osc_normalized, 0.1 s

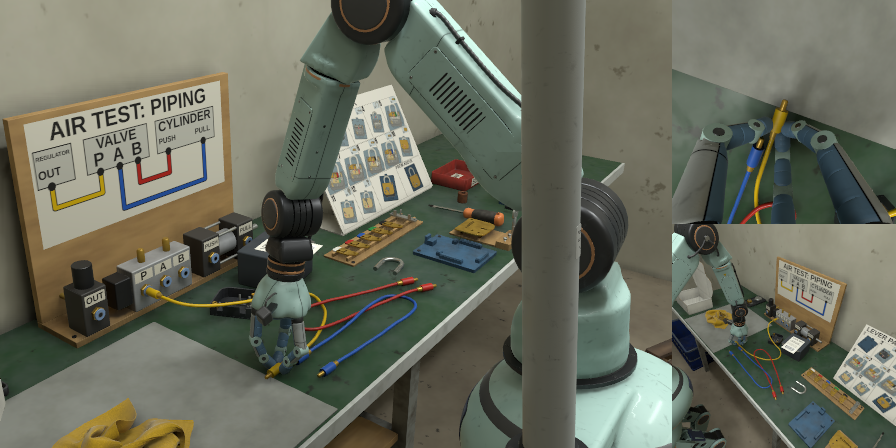R 387 83 15, 2 16 -99, 99 -14 -1, 5, tips 0 -22 145, 5 1 147, -4 1 146. Base. Camera -247 815 676, 53 -75 -40, -81 -58 2

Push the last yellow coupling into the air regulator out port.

[0.013, 0.007, 0.072, 0.001, -0.001, -0.034, 0.55, 0.000, 0.000, 0.000, 0.000, 0.000, 0.000, 0.000, 0.000, 0.000, 0.000, 0.000, 0.000]
